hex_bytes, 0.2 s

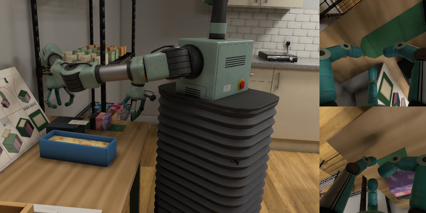R -99 429 1243, -10 99 1, -90 -8 -43, 9, tips 0 0 147, 16 9 108, -17 9 109. L -435 400 1259, 13 99 -1, 99 -13 -8, 41, tips 0 29 133, 25 -14 133, -25 -14 132. Base. Camera 1258, 1 29 96, 100 -4 0

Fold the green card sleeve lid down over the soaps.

85088D858800800800EEE8008008008008008008008008007CD7508C6800800800B5A800800800800800800800800800800800800
